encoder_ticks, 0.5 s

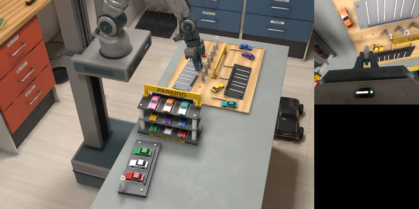R joints 5 21 3 130 -13 16 20, 488 -25 977, 24 -5 -97, 18 98 -1, 17. Torso joints 589. Base. Camera 800 -1412 2041, -26 69 -67, 95 32 -4
2101,2287,2081,3525,1905,2225,2275,17,589,0,0,2048

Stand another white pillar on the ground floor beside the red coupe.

2350,2187,2134,3449,2030,2399,2024,0,589,0,0,2048
